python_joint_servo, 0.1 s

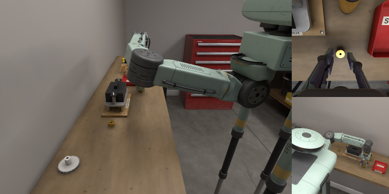R joints -14 103 83 104 -105 -94 -91, 597 -309 42, 0 0 -100, -1 -100 0, 37. Torso joints 610. Base. Camera 570 534 406, 0 -89 -46, -100 0 1
arm.servo_j([-0.243, 1.801, 1.441, 1.820, -1.829, -1.637, -1.593])
arm.gripper.move(0.037)
torso.move(0.610)
base.move(0.000, 0.000, 0.000)

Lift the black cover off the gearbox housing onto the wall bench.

arm.servo_j([-0.270, 1.827, 1.372, 1.785, -1.868, -1.705, -1.308])
arm.gripper.move(0.029)
